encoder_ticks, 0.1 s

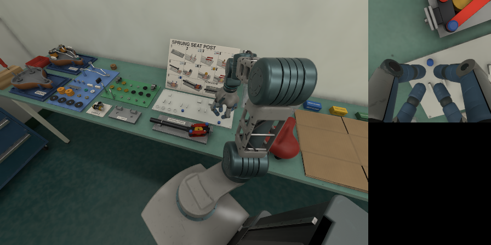R joints 101 -60 4 120 0 57 -8, 263 -368 878, 0 0 -100, 84 -54 0, 25, tips 0 -22 157, 22 0 157, 0 22 157, -22 0 158. Torso joints 497. Camera -3 115 1461, 47 -39 -79, -64 -77 0
3199,1367,2090,3410,2045,2692,1955,25,0,-22,157,22,0,157,0,22,157,-22,0,158,497

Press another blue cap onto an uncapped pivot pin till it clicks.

3197,1363,2088,3414,2049,2688,1956,24,0,-22,157,22,0,157,0,22,157,-22,0,157,497
